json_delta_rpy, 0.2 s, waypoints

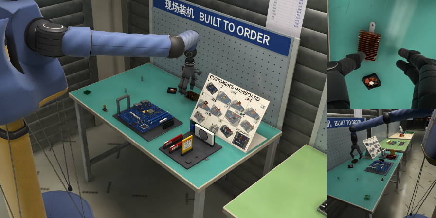R 922 -340 66, -1 2 -100, -99 -12 1, 73, tips 0 -49 177, 15 47 178, -15 47 178. Base. Camera -777 -1670 1309, 62 56 -54, 67 -74 1

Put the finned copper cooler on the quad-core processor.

{"arm": {"position": {"x": 30.3, "y": -4.7, "z": -2.2}, "rotation": {"roll": -0.7, "pitch": -0.7, "yaw": -7.9}, "thumb": {"thumb_x": 0.0, "thumb_y": -0.3, "thumb_z": 0.0}, "index": {"index_x": 0.0, "index_y": 0.4, "index_z": 0.0}, "middle": {"middle_x": 0.0, "middle_y": 0.4, "middle_z": 0.0}}, "base": {"forward": -0.1, "left": 0.1, "turn_left": 0.0}}
